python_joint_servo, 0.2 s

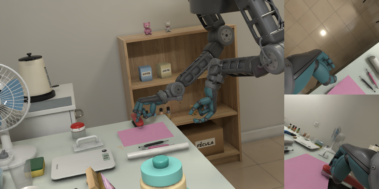R joints -33 -2 -16 92 5 14 -7, 356 -63 67, 57 23 -79, 80 7 60, 0, tips 21 45 80, 16 55 127, 6 44 74, -10 40 66. L joints -19 27 -74 111 -37 -75 -99, 142 47 82, 89 -4 -46, 46 -2 89, 25, tips 15 -27 124, 24 -67 125, 7 -67 125, -10 -40 66. Torso joints 499. Base. Camera 567 1356 583, -16 -95 -27, -97 20 -11
right.servo_j([-0.576, -0.040, -0.275, 1.601, 0.091, 0.244, -0.119])
right.gripper.move(0.000)
right.move_thumb(0.021, 0.045, 0.080)
right.move_index(0.016, 0.055, 0.127)
right.move_middle(0.006, 0.044, 0.074)
right.move_ring(-0.010, 0.040, 0.066)
left.servo_j([-0.340, 0.479, -1.287, 1.941, -0.649, -1.301, -1.734])
left.gripper.move(0.025)
left.move_thumb(0.015, -0.027, 0.124)
left.move_index(0.024, -0.067, 0.125)
left.move_middle(0.007, -0.067, 0.125)
left.move_ring(-0.010, -0.040, 0.066)
torso.move(0.499)
base.move(0.000, 0.000, 0.000)

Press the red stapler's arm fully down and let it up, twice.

right.servo_j([-0.563, -0.040, -0.268, 1.562, 0.092, 0.239, -0.121])
right.move_index(0.017, 0.047, 0.125)
right.move_ring(-0.010, 0.040, 0.067)
left.servo_j([-0.342, 0.479, -1.288, 1.947, -0.650, -1.306, -1.736])
torso.move(0.497)
